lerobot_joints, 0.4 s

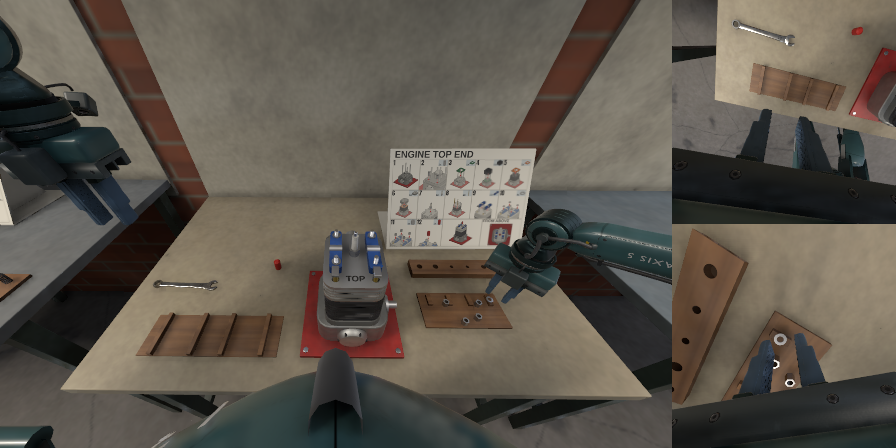R joints 88 73 -108 104 -96 71 -102, 409 -391 48, 0 -1 -100, -72 -70 0, 25. L joints 107 70 -80 111 107 -112 -135, 375 331 316, -1 0 -100, 0 -100 0, 29. Torso joints 351. Base. Head 0 41. Camera 114 0 527, 75 0 -66, 0 -100 0
{"right_j1.pos": 88.0, "right_j2.pos": 73.3, "right_j3.pos": -108.0, "right_j4.pos": 104.1, "right_j5.pos": -96.4, "right_j6.pos": 71.0, "right_j7.pos": -102.0, "right_grip.pos": 23, "left_j1.pos": 107.1, "left_j2.pos": 70.1, "left_j3.pos": -79.6, "left_j4.pos": 111.4, "left_j5.pos": 106.5, "left_j6.pos": -112.3, "left_j7.pos": -134.6, "left_grip.pos": 26, "t1.pos": 351.4, "forward.pos": 0.0, "left.pos": 0.0, "turn_left.pos": 0.0, "pan.pos": -0.1, "tilt.pos": 41.2}

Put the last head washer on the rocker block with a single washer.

{"right_j1.pos": 89.6, "right_j2.pos": 72.2, "right_j3.pos": -111.2, "right_j4.pos": 103.6, "right_j5.pos": -96.1, "right_j6.pos": 69.1, "right_j7.pos": -101.4, "right_grip.pos": 23, "left_j1.pos": 107.1, "left_j2.pos": 70.0, "left_j3.pos": -79.6, "left_j4.pos": 111.3, "left_j5.pos": 106.6, "left_j6.pos": -112.4, "left_j7.pos": -134.6, "left_grip.pos": 26, "t1.pos": 351.0, "forward.pos": 0.0, "left.pos": 0.0, "turn_left.pos": 0.0, "pan.pos": -0.1, "tilt.pos": 41.2}
